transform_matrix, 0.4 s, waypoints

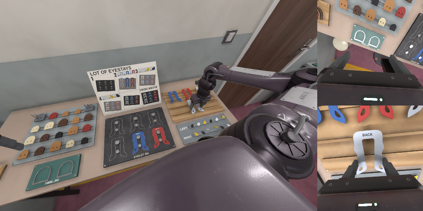R 350 -484 50, 0 0 -100, -28 -96 0, 67. L 445 360 274, 0 0 -100, 0 -100 0, 110. Base. Head -31 53. Camera 118 -41 634, 51 -31 -80, -52 -85 0
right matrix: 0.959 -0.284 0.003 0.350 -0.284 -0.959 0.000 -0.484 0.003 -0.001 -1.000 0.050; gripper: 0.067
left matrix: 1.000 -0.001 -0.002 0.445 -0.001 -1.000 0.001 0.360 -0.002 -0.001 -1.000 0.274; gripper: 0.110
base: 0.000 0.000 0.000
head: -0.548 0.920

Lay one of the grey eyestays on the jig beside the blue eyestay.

right matrix: 0.959 -0.284 0.001 0.356 -0.284 -0.959 0.000 -0.340 0.001 0.000 -1.000 0.059; gripper: 0.055
left matrix: 1.000 0.000 -0.001 0.446 0.000 -1.000 -0.001 0.361 -0.001 0.001 -1.000 0.274
